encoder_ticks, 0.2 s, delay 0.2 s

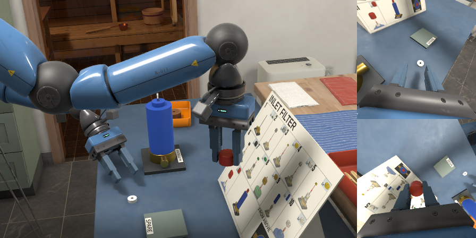R joints 4 40 68 0 -108 -66, 653 -260 237, 0 0 -100, -88 47 0, 32. L joints -18 -14 94 42 -41 123, 425 -2 56, 48 -62 -62, -79 -61 0, 44. Torso joints 845. Base. Camera 527 -1035 695, 4 90 -43, 100 -7 -5
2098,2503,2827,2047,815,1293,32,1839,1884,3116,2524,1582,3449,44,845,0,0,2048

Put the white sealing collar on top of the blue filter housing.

2099,2504,2826,2049,815,1291,28,1780,1921,3051,2516,1636,3477,44,845,0,0,2048
